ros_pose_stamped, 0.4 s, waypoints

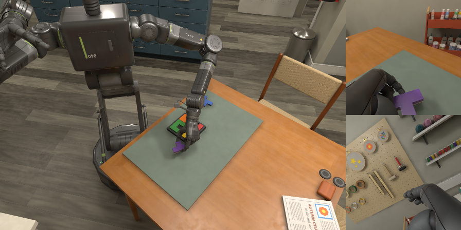R 443 -133 1395, 71 64 -28, 70 -69 18, 96, tips 15 -12 123, 21 106 124, 4 106 125, -13 107 122, -28 104 102. L 408 307 807, 10 -51 -86, -98 -19 0, 31, tips 14 -15 124, 15 -76 125, 6 -45 63, -10 -43 56, -22 -41 51. Base. Camera 1045 157 1751, -66 12 -74, 18 98 0
right_pose: {position: {x: 0.4429, y: -0.1330, z: 1.3953}, orientation: {x: -0.715, y: -0.356, z: -0.580, w: 0.161}}
right_gripper: {position: 0.0960}
right_thumb: {thumb_x: 0.0149, thumb_y: -0.0120, thumb_z: 0.1231}
right_index: {index_x: 0.0211, index_y: 0.1056, index_z: 0.1242}
right_middle: {middle_x: 0.0039, middle_y: 0.1063, middle_z: 0.1253}
right_ring: {ring_x: -0.0125, ring_y: 0.1067, ring_z: 0.1216}
right_little: {little_x: -0.0282, little_y: 0.1044, little_z: 0.1022}
left_pose: {position: {x: 0.4084, y: 0.3067, z: 0.8069}, orientation: {x: 0.744, y: -0.612, z: 0.206, w: 0.173}}
left_gripper: {position: 0.0306}
left_thumb: {thumb_x: 0.0143, thumb_y: -0.0149, thumb_z: 0.1243}
left_index: {index_x: 0.0146, index_y: -0.0757, index_z: 0.1254}
left_middle: {middle_x: 0.0062, middle_y: -0.0453, middle_z: 0.0627}
left_ring: {ring_x: -0.0100, ring_y: -0.0433, ring_z: 0.0557}
left_little: {little_x: -0.0218, little_y: -0.0413, little_z: 0.0507}
base: {forward: 0.0000, left: 0.0000, turn_left: 0.000}

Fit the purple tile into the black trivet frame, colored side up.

right_pose: {position: {x: 0.4421, y: -0.1332, z: 1.3956}, orientation: {x: -0.715, y: -0.356, z: -0.580, w: 0.161}}
left_pose: {position: {x: 0.3685, y: 0.3289, z: 0.8096}, orientation: {x: 0.867, y: -0.418, z: 0.244, w: 0.120}}
left_gripper: {position: 0.0155}
left_thumb: {thumb_x: 0.0159, thumb_y: -0.0282, thumb_z: 0.1231}
left_index: {index_x: 0.0170, index_y: -0.0623, index_z: 0.1232}
left_middle: {middle_x: 0.0062, middle_y: -0.0446, middle_z: 0.0625}
left_ring: {ring_x: -0.0101, ring_y: -0.0436, ring_z: 0.0556}
left_little: {little_x: -0.0214, little_y: -0.0413, little_z: 0.0507}
base: {forward: -0.0002, left: 0.0000, turn_left: 0.000}
